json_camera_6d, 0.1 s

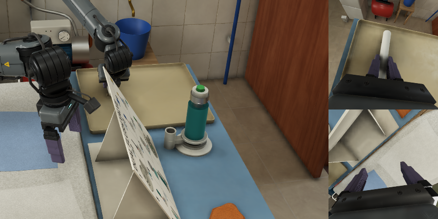R -221 73 1238, 5 77 64, -25 63 -74, 94. L -182 -90 1830, -21 29 93, 97 -9 24, 23. Base. Camera 1030, 8 -81 -58
{"right": {"position": [-0.221, 0.073, 1.238], "rotation": [0.968, 0.121, -0.218, -0.245, 0.625, -0.741], "gripper": 0.094}, "left": {"position": [-0.182, -0.090, 1.830], "rotation": [-0.153, -0.953, 0.263, 0.966, -0.088, 0.244], "gripper": 0.023}, "base": [0.000, 0.000, 0.000]}

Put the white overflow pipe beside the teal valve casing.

{"right": {"position": [-0.221, 0.073, 1.238], "rotation": [0.968, 0.121, -0.218, -0.245, 0.625, -0.741], "gripper": 0.094}, "left": {"position": [-0.177, -0.101, 1.816], "rotation": [-0.194, -0.935, 0.296, 0.964, -0.126, 0.233], "gripper": 0.001}, "base": [0.000, 0.000, 0.000]}
